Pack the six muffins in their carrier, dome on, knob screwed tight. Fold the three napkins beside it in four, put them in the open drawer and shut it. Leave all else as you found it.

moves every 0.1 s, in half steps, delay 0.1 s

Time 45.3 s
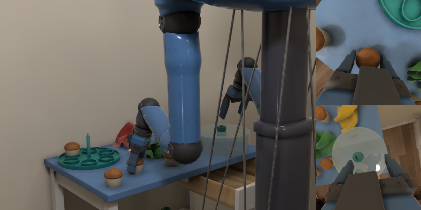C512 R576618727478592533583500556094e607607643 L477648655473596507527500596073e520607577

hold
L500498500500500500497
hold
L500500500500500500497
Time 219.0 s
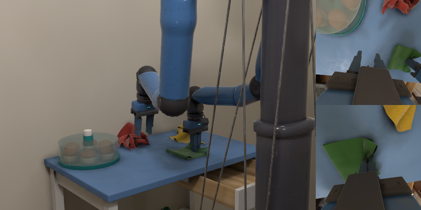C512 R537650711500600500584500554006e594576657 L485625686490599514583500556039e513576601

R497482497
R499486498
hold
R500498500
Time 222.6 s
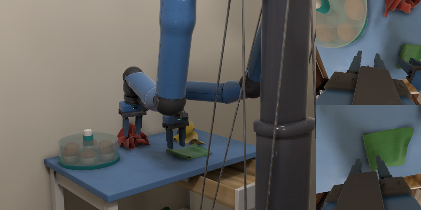C512 R517642698500600500584500554046e585574657 L474625684493598516591500541039e510576602

R511516506500498500500
R520534511500496500500
R516538510
R507530505
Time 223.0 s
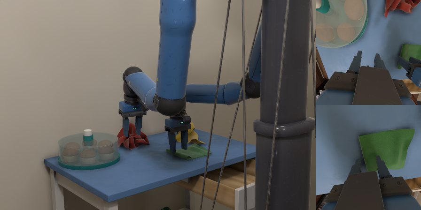C512 R520648699500600500583500555046e586574658 L475625684493598516591500541039e510576602

R500516500
hold
hold
hold
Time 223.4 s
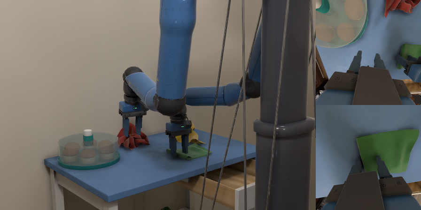C512 R520650699500600500583500555046e586574658 L474625684493598516591500541039e510576602

R502502499
R500506500
R500508500
R500506500
R500504500
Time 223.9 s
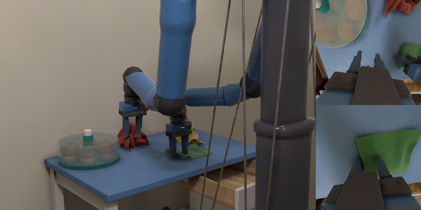C512 R520652699500600500583500555046e585574658 L475625684493598516591500541039e510576602

R502506499
hold
L498500501
hold
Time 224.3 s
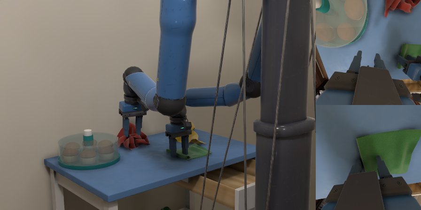C512 R520652699500600500583499555046e585574658 L475625684493598516591500541039e510576602

R501506502498500501500
hold
R502506499498500501497
hold
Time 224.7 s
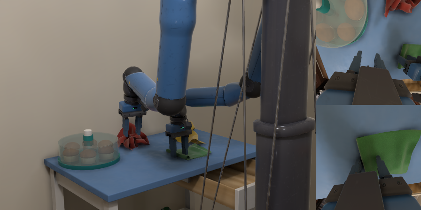C512 R520652699500600500583500555046e585574658 L474625684493598516591500541039e510576602

hold
R502506499500500500497
hold
R502506499498500501497
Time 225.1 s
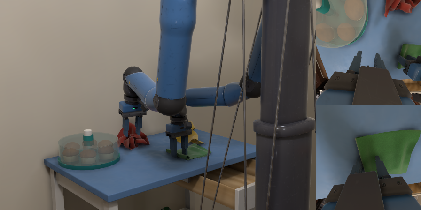C512 R520652700500600501583499555042e585574658 L474625684493598516591500541039e510576602

hold
R500506497498500501497
hold
R500506500498500501497
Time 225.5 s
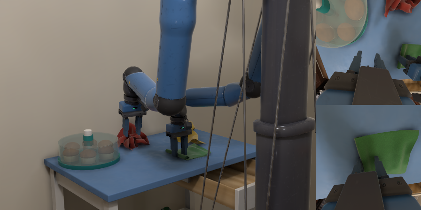C512 R520652700500600501583500555036e585574658 L474625684493598516591500541039e510576602

hold
R500506497498500501497
hold
R502506499500500500497
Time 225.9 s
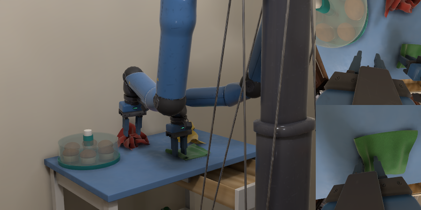C512 R520652700500600500583500555031e585574658 L474625684493598516591500541039e510576602

hold
R500506497497500500497
hold
R500506500498500501497
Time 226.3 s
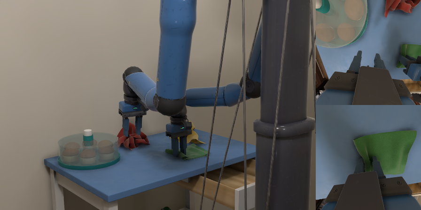C512 R520652700500600500583500555026e585574658 L474625684493598516591500541039e510576602

hold
R502506499500500500497
hold
R500506497498500501497
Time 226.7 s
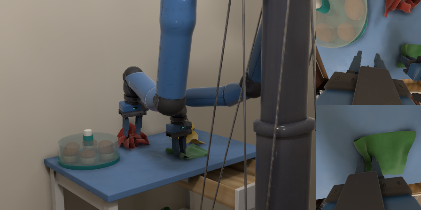C512 R520652700500600501583500555022e585574658 L474625684493598516591500541039e510576602

hold
R502506499500500500497
hold
R502506499497500500497
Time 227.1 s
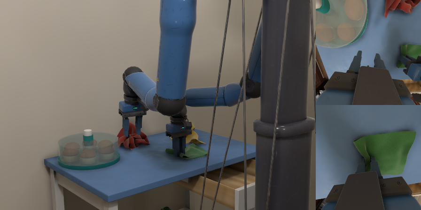C512 R520652700500600501583500555017e585574658 L474625684493598516591500541039e510576602

hold
R502506499500500500497
hold
R502506499500500500497
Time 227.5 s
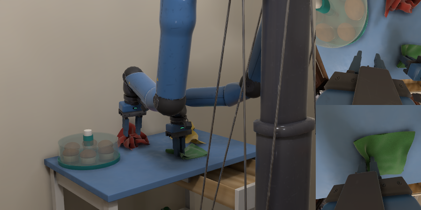C512 R520652700500600500583500555013e585574658 L474625684493598516591500541039e510576602

hold
hold
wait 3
R503496500498500501494
R506488500498500501494
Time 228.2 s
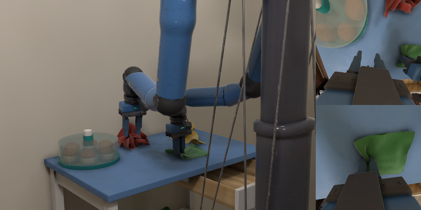C512 R520651700500600500583500555012e586574658 L474625684493598516591500541039e510576602

R504480502500500500494
R501478502
R503482500
R503486500499500498495
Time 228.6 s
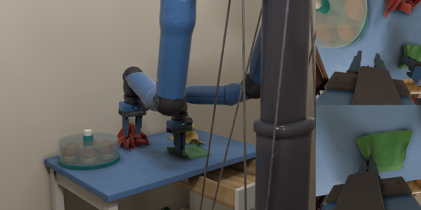C512 R521647700499600500583500555010e587575657 L474625684493598516591500541039e510576602

R501492502499500498495
hold
hold
hold
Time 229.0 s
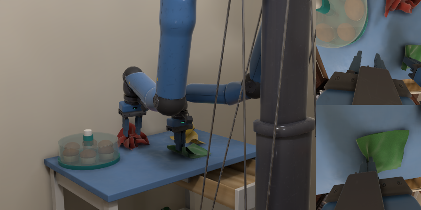C512 R521646700500600500583500555005e587575657 L474625684493598516591500541039e510576602

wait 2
R505490503
R511480506
R516472510
R519468510
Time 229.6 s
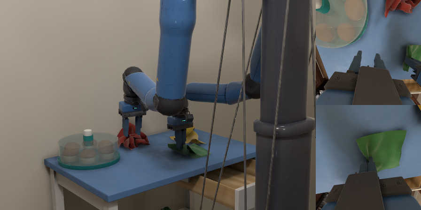C512 R522644701500600500583500555005e588575657 L474625684493598516591500541039e510576602

R520466511
R520466514
R520466514501500502500
R522468513503498500500
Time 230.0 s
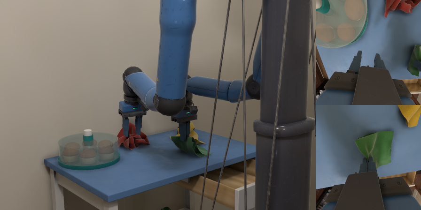C512 R527636704500600500583500555005e591576656 L474625684493598516591500541039e510576602

R525468513503498500500
R523468514
R526468515501500502500
R525470513504498502500
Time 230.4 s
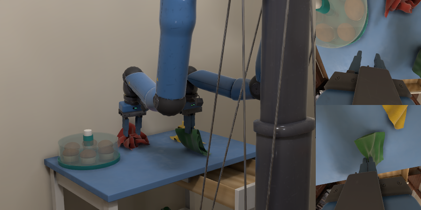C512 R532629707499600501583500556005e593576655 L474625684493598516591500541039e510576602

R522472513
R520474511501500502500
R516480510501500502500
R511488506
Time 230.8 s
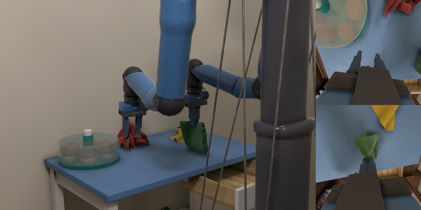C512 R537623710497600503582500557005e596577654 L474625684493598516591500541039e510576602

R505494503
hold
hold
hold
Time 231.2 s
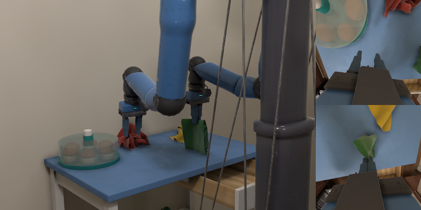C512 R538621711497600504582500557005e596577654 L474625684493598516591500541039e510576602

hold
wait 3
R514492498504500499500
R533482495507500496500
R546476492509500495500
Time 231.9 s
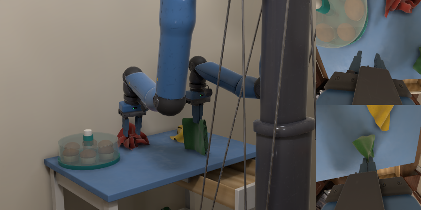C512 R541619710498600507582498557005e599577652 L474625684493598516591500541039e510576602

R556476488509500492500
R562480486508502491500
R563486485506500492500
R562494480506498492500
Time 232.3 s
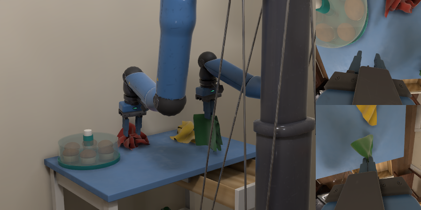C512 R555615707504599513582490556005e606578645 L474625684493598516591500541039e510576602

R560500477505498490500
R561502476504500489500
R563502477502500490500
R563502477503498492500
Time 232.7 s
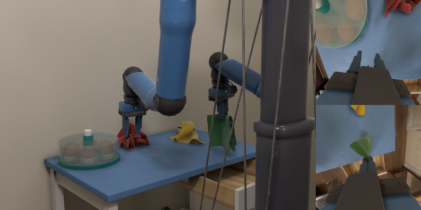C512 R569615702511598516581482557005e614577636 L474625684493598516591500541039e510576602

R561500476505498490500
R563500475505500490500
R563502475505500490490
R561502476505498490500
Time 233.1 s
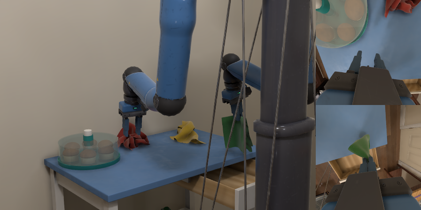C512 R582615697517597520579475557005e623575626 L474625684493598516591500541039e510576602

R561500476505498490500
R561502476503498492500
R561506476502500490500
R553520475502500490500
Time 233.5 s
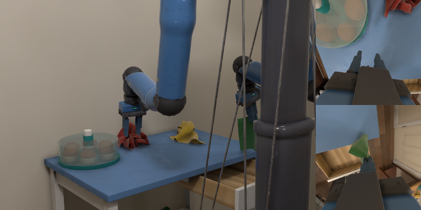C512 R596616691523595522576468557002e629570614 L474625684493598516591500541039e510576602

R544534478501500492500
R534548481499500493500
R522556486499500496500
R512562492
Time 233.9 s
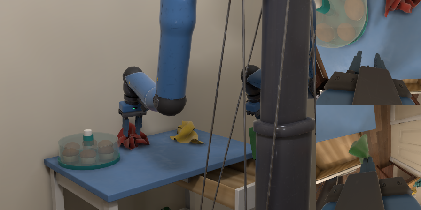C512 R603625688528593522574464557002e631567609 L474625684493598516591500541039e510576602

R503562497
R499558498
R499550498
R500538500
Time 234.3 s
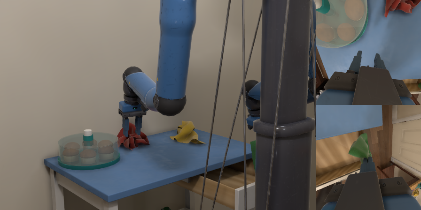C512 R604639687528593522574464557002e630567609 L474625684493598516591500541039e510576602

R500528500
R500514500
hold
hold
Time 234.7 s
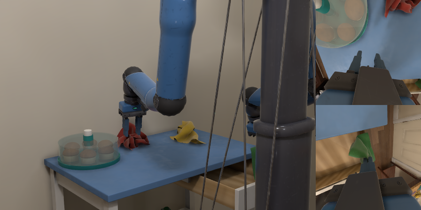C512 R604643687528593522574464557002e630568609 L474625684493598516591500541039e510576602

hold
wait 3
R499492498498500501500
R496484495497500503500
R493478495497500503500
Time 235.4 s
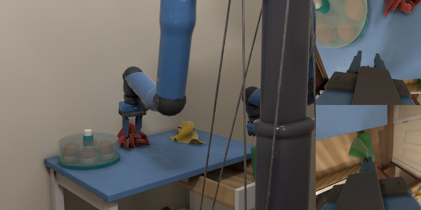C512 R604642687527594521575465557002e630568609 L474625684493598516591500541039e510576602

R493472495497500503500
R490470495497500505500
R489472491495500507500
R487478488492500507500
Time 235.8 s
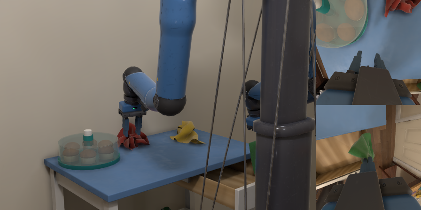C512 R602636685524595519576469558002e630567608 L474625684493598516591500541039e510576602

R481482485494500508500
R477488483494500508500
R480494483492500509500
R484496488494500508500
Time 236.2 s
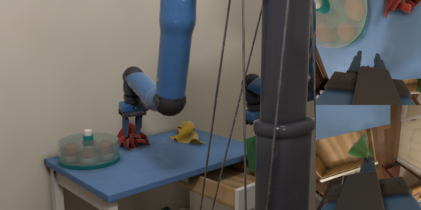C512 R598633682518597514577477559002e631567608 L474625684493598516591500541039e510576602

R488498489497500505500
hold
hold
hold
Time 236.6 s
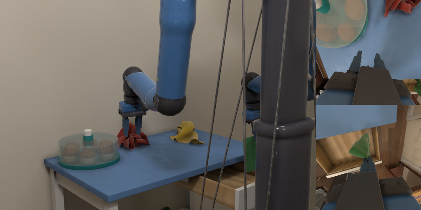C512 R596632680515598512578481560002e632567608 L474625684493598516591500541039e510576602

hold
hold
hold
hold
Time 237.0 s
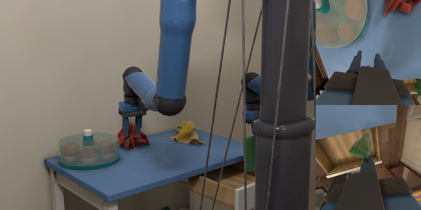C512 R596632680515598512578481560002e632567608 L474625684493598516591500541039e510576602

hold
hold
hold
hold
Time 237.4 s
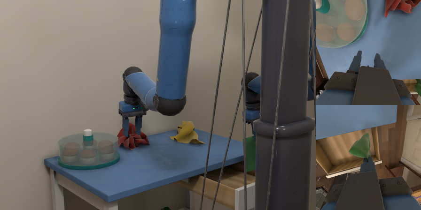C512 R596632680515598512578481560002e632567608 L474625684493598516591500541039e510576602

hold
hold
hold
hold
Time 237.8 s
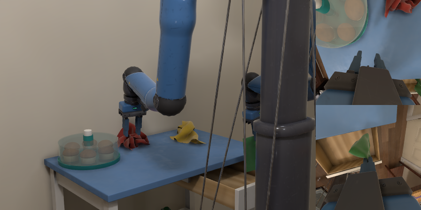C512 R596632680515598512578481560002e632567608 L474625684493598516591500541039e510576602

hold
hold
hold
R501504502
R503510503
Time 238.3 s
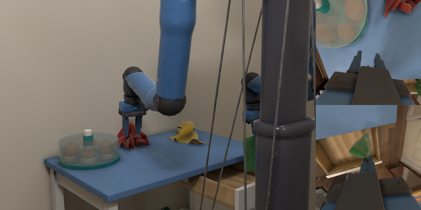C512 R596633680515598512578481560002e632567608 L474625684493598516591500541039e510576602

R507516505500500497500
R510520505
R510520505503500497500
R508520506
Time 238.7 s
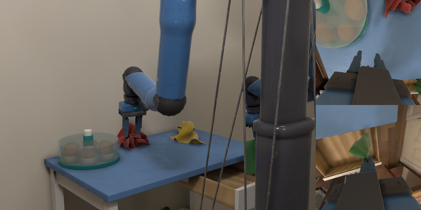C512 R598637682517598513578479559002e630567608 L474625684493598516591500541039e510576602

R511520506503500497500
R511518509503500495500
R509516508503500495500
R509514508505500496500
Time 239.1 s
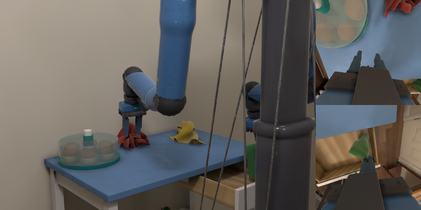C512 R600641683520597515577475559002e629568608 L474625684493598516591500541039e510576602

R508510506503500497500
R507506505503500497500
hold
hold
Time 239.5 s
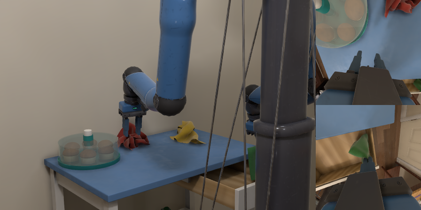C512 R601643684522596517576472558002e629568608 L474625684493598516591500541039e510576602

R500500500
hold
hold
hold
